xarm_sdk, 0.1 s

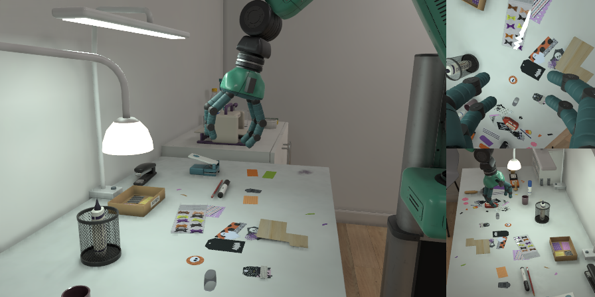R 22 -481 980, 9 -24 -97, -45 85 -26, 72, tips 18 -47 146, 18 42 147, -18 42 147, -18 -42 147. Camera 810 -307 1138, -95 -23 -22, -23 97 0
arm.set_servo_cartesian([22.0, -481.4, 980.2, -165.2, -1.6, -152.5])
arm.set_gripper_position(488)
arm.move_thumb(18.4, -46.5, 146.5)
arm.move_index(18.4, 41.9, 146.6)
arm.move_middle(-18.4, 41.9, 146.6)
arm.move_ring(-18.4, -41.9, 146.6)

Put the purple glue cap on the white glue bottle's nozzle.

arm.set_servo_cartesian([57.1, -482.0, 959.5, -161.7, -5.4, -144.2])
arm.set_gripper_position(443)
arm.move_thumb(18.4, -42.5, 146.5)
arm.move_index(18.4, 40.9, 146.6)
arm.move_middle(-18.4, 40.9, 146.6)
arm.move_ring(-18.4, -40.9, 146.6)
